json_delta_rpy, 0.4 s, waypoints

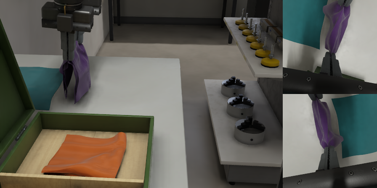R 527 -26 139, 7 13 -99, 94 31 10, 2. L 487 96 139, 13 -6 -99, -95 -31 -10, 2. Base. Camera 51 802 432, 30 -85 -44, -94 -33 0

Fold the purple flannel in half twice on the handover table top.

{"right": {"position": {"x": -25.2, "y": -8.7, "z": -10.2}, "rotation": {"roll": 0.3, "pitch": -0.8, "yaw": 0.0}, "grip": 0.00}, "left": {"position": {"x": -25.0, "y": -8.0, "z": -10.4}, "rotation": {"roll": 0.4, "pitch": -0.9, "yaw": 0.0}, "grip": 0.01}}
